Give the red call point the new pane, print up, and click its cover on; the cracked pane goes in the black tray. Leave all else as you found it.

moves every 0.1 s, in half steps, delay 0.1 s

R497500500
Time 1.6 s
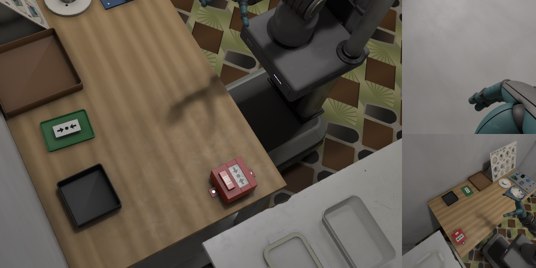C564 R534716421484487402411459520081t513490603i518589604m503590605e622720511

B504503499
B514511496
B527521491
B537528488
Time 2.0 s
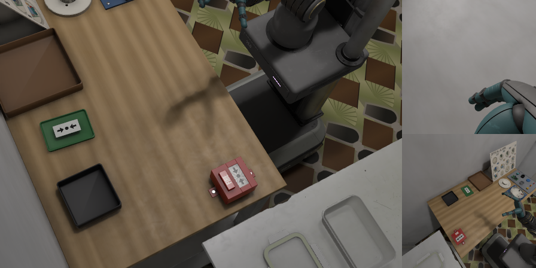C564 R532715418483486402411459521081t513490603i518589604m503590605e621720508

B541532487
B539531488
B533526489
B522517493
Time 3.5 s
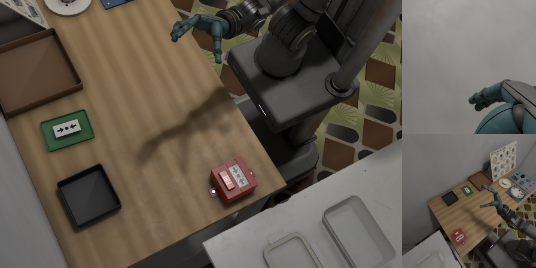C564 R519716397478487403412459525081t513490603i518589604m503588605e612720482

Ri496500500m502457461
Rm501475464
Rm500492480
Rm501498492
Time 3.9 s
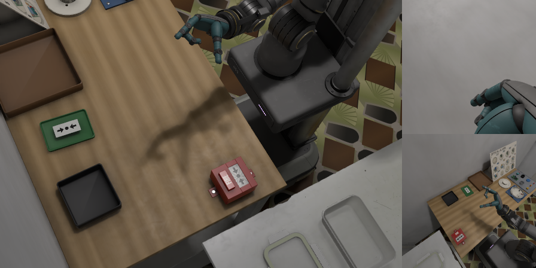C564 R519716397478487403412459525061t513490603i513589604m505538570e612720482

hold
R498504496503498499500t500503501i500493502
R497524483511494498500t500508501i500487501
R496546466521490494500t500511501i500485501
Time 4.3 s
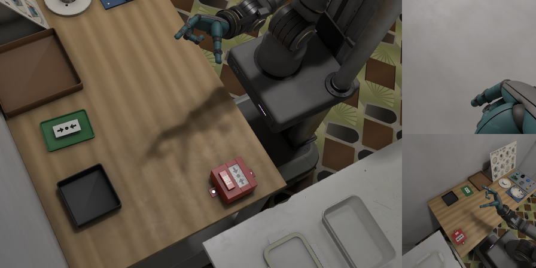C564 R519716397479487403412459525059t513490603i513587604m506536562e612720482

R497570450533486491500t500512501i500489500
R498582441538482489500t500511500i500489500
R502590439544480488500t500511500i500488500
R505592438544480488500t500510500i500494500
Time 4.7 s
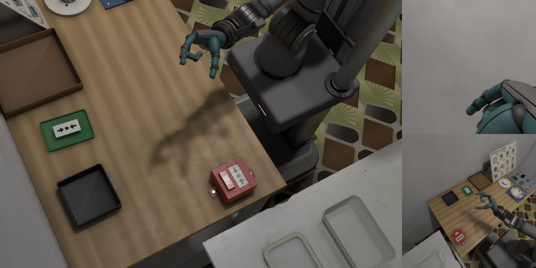C564 R519726390485503401409460512037t513504605i513570606m506536562e607718481

R512594443544480488500t500509500i500495500
R517592446544480488500t500498500
R523594451545480489500t501511498i502483496m500500499
R528594454545480489500t500502500i500499500m499500500
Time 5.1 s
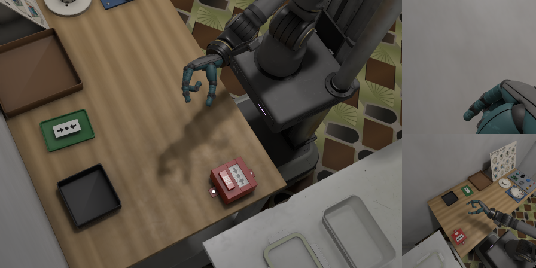C564 R521742380498528404407465492024t513513605i513562606m506536562e600716478

R535592458543480490500t500504500
R543592461543480490500
R549594466544480488500
R554594469544480488500
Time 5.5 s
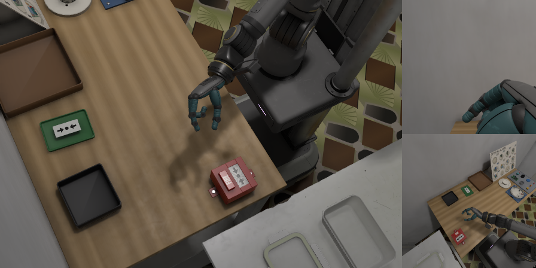C564 R528759373511551415407475473019t513517605i513560605m505536562e594714475

R557592473543480490500e468496479
R559588477542482492500e482496466
R555582482539484492500
R549570484533486493500
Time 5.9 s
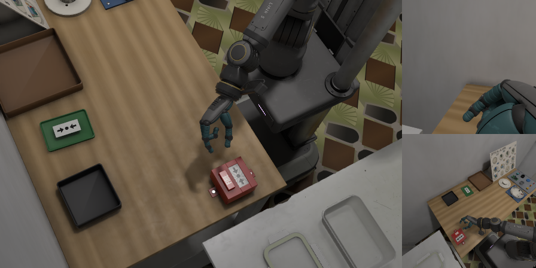C564 R538775368524569432410490458019t513517605i513561606m505536562e589714471

R530548491523490494500
hold
hold
hold
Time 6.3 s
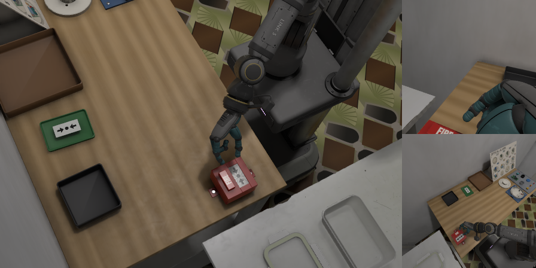C564 R544784367530578445412500452019t513517605i513561606m505536562e589713466

R499500502
hold
hold
hold
R497498501
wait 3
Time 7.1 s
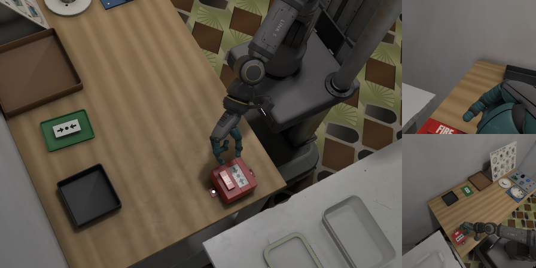C564 R544784367530578445413500452019t513517605i513561606m505536562e589713466

R498512484
R498524467498500499500
R498538453
R496544452
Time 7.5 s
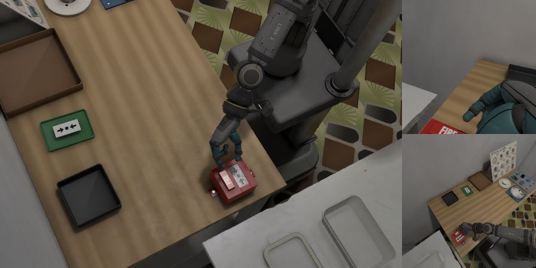C564 R544787364531577445413500451019t513517605i513561606m505536562e588713463

R498544463
R496538478
R497528491
R497520498499502502500
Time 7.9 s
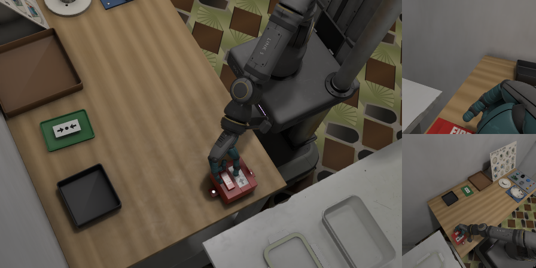C564 R544794358531577445413500451019t513517605i513561606m505536562e584714454

R497512501
hold
hold
Rt500503500i500497500
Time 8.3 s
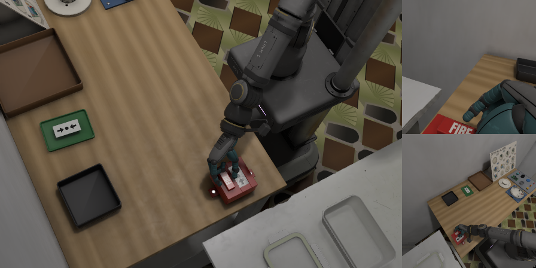C564 R544796357530578444412499452019t513517605i513561606m505536562e584714452

Rt500506500i500494500
hold
Rt500505500i500494500
Rt499505500i500494500
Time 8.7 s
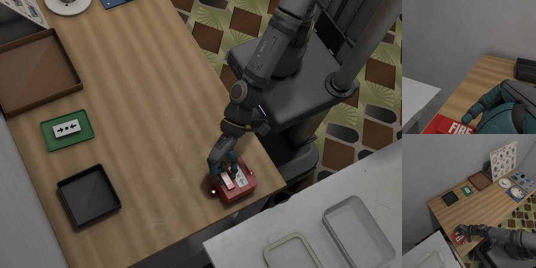C564 R544796357530578444412499452011t513522605i513556606m505536562e584714452

Rt499505500i500494500
Rt500506498i501493498
Rt502520493i503480492m501500498
Rt504531485i506470483m501500497
Rt504534483i507467481
Rt504535482m500500497
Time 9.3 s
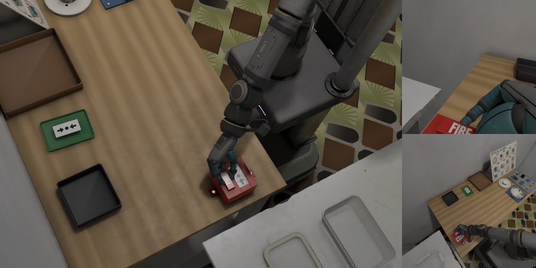C564 R544796357530578444412499452006t513525604i513551605m506536560e584714452

Ri507467481m500500497
hold
Rm500500497
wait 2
R499496502m500500498
R499492502
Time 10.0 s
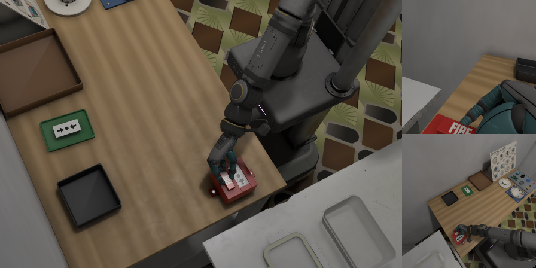C564 R544796357530578444412499452006t513526604i513551605m506536555e584714452

R499488502
R499482502m500501499
R499478502
R499482502
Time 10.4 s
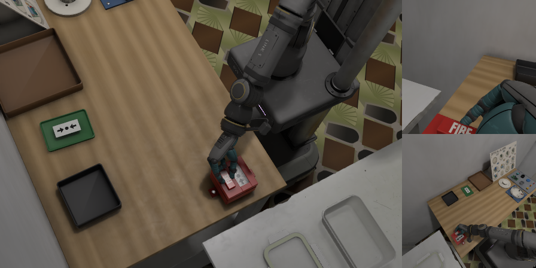C564 R544794357530577444412499452006t512526604i513552605m506537553e584714453

R500482500
R499482502
R497486501
hold
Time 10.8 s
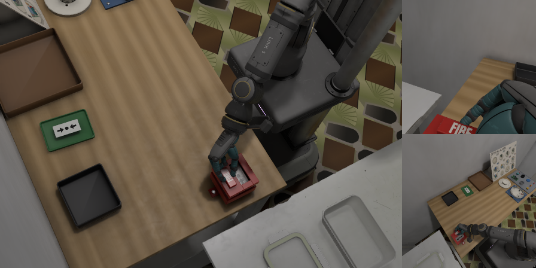C564 R544791357530577444412499452006t512526604i513552605m506537553e585714455

hold
hold
hold
R489488495501502498500t505532485i506469483
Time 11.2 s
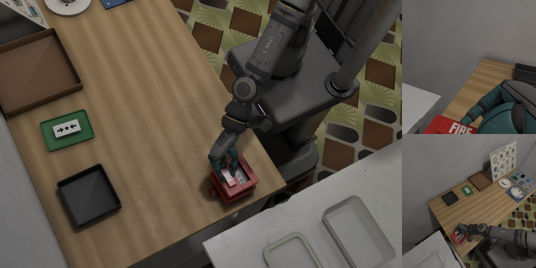C564 R544791357530577444412499452006t512526604i513552605m506537553e585714455

R476480486t504528488i505472486
R450478471501504498500t504525490i505475489
R428484460t504523491i504477490
R410494447501502498500t503521492i504479491
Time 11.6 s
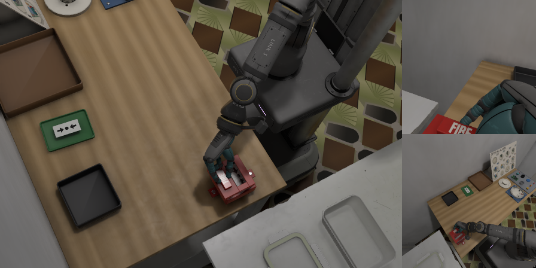C564 R539788354530578444412500453007t513526604i513552606m506537553e584714453

R400506441t502520493i504480492
R398522440t502519493
R402538445i502481492
R427552458t503517494
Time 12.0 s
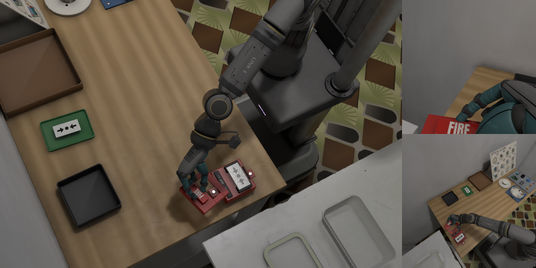C564 R523790345530578445412502453006t511526604i521551606m506537553e577718440

R453560473t506516494
R477556487i503482493
R489546495t503518494
R496534499i503483494
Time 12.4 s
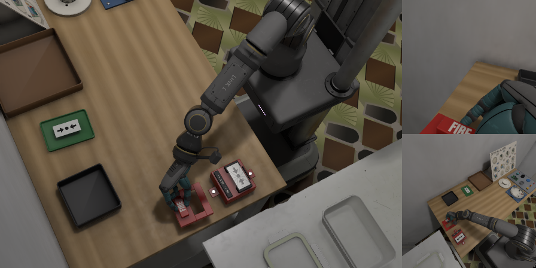C564 R516799340530578445412501453007t515525604i513552605m506537553e569725431

R499524502t500513496i502487496
R499514502t500504499i501495499
Rt500499500i500500499
Rt500499500i500501500
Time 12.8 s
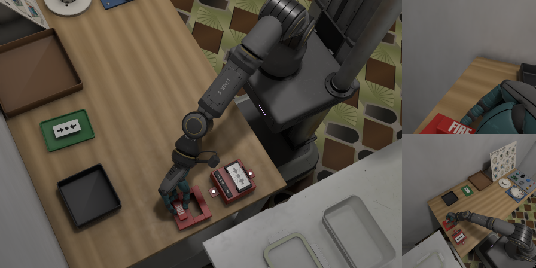C564 R515804340530578445411501454008t515524604i513553606m506537553e567727430

Rt501499500i500502500
Rt501498500i500502500
Rt500496500i500505500m500500501
Rt499497500m500498503
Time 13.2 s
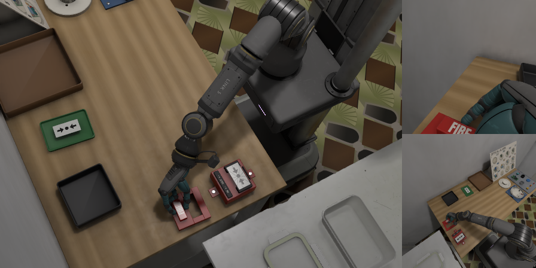C564 R515804340530578444411501454012t515522605i513555606m506537553e567727430

Rt498499500i500503500m500499506
Rt498500500m500499506
Rt499498500i500502500m499500505
R499492502m499501504
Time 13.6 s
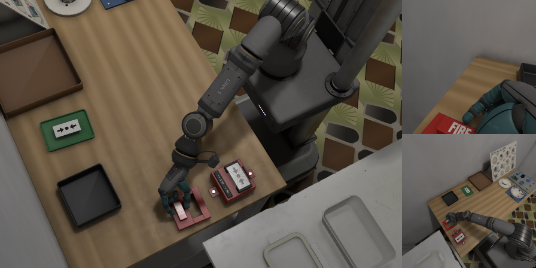C564 R515804340530578444411501454015t513520605i513559606m506536559e567727430

R499484502m500500502
R499474502t500496500i500503500m500501501
R499470502
R499476502
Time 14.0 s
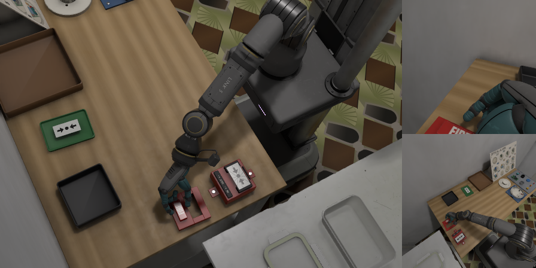C564 R515801340530578444411501454020t513517605i513562606m505536562e568726430

Rm500500501
hold
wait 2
Ri500502500
Rt500494501i500508501
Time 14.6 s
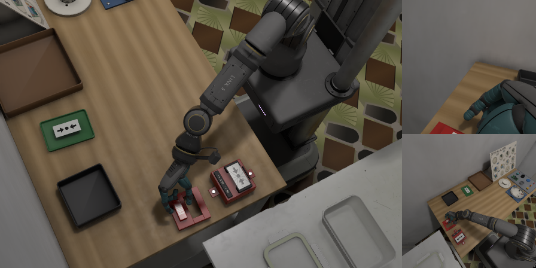C564 R515799340530578444411501454022t513515605i513563606m505537563e569725431

Rt500485501i500517500
Rt500478499i500521498
Rt500480497i500517497
Rt500488498
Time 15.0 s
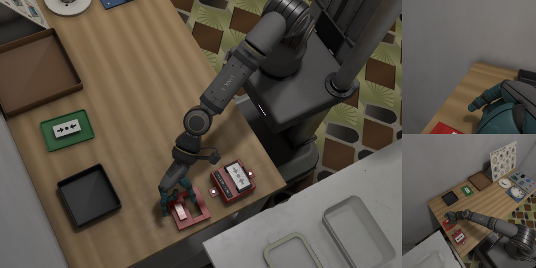C564 R515799340530578444411501454049t513498605i513583605m505537563e569725431

hold
hold
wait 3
R512476511t500504501i500497501
R529456522t500509500i500489498
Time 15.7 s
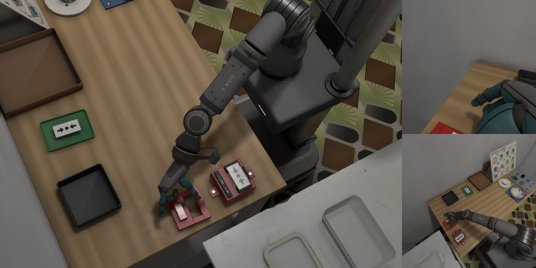C564 R515799340530578444411501454060t513490603i513589604m505537563e569725431

R562454544502500501500t500512496i500483490
R588468563502498501500t499513489i500485487
R607484578503498502500t500511487i501491490
R615496584t500506492i500497496
